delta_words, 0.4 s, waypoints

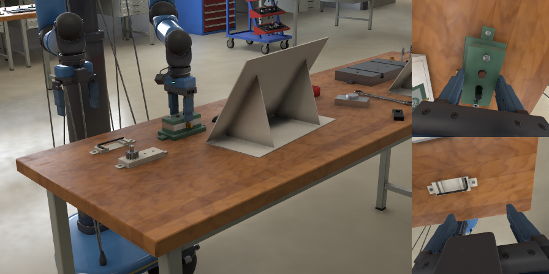R -368 440 1490, 0 100 0, -72 0 -69, 94. L -88 512 1623, 0 100 0, -68 0 74, 56. Base. Camera 571, -1 34 94, 100 3 0

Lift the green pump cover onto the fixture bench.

R right 0 L right 1 up 49 away 7 tipaway 0 close 10 B500500500
